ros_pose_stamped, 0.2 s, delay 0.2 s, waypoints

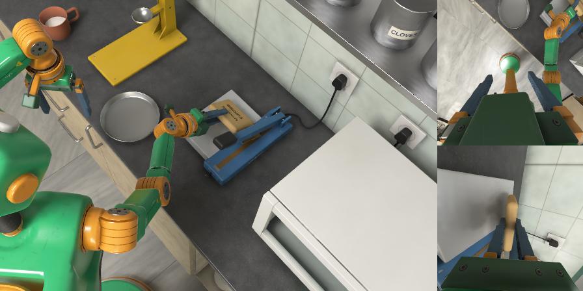R 550 -374 107, 57 -65 -50, 36 -35 87, 21. L 329 -31 440, 0 0 -100, 0 -100 0, 80. Camera -175 -359 1281, 47 -1 -88, 6 -100 4
right_pose: {position: {x: 0.5499, y: -0.3741, z: 0.1068}, orientation: {x: 0.804, y: 0.323, z: 0.164, w: 0.472}}
right_gripper: {position: 0.0209}
left_pose: {position: {x: 0.3290, y: -0.0313, z: 0.4400}, orientation: {x: 1.000, y: 0.001, z: 0.000, w: 0.000}}
left_gripper: {position: 0.0800}

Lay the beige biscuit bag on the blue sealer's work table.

right_pose: {position: {x: 0.5432, y: -0.3719, z: 0.0968}, orientation: {x: 0.803, y: 0.323, z: 0.164, w: 0.473}}
right_gripper: {position: 0.0141}
left_pose: {position: {x: 0.3285, y: -0.0302, z: 0.4394}, orientation: {x: 1.000, y: 0.000, z: 0.001, w: 0.001}}
